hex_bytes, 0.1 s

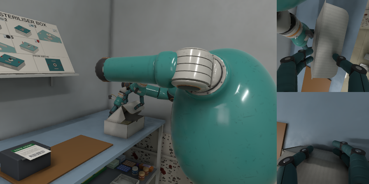R -150 334 1125, -37 93 -10, 23 20 95, 50, tips 0 -34 145, 12 33 147, -12 33 147. L -31 218 1043, -35 85 40, 84 47 -26, 50, tips 0 34 145, 12 -33 147, -12 -33 147. Base. Camera 398, 1 14 99, 100 -5 0

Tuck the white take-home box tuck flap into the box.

8008008008008008009AB8007FB80E8008008008008008007E97F785F7B87FD7ED997800800800800800800800800800800800800
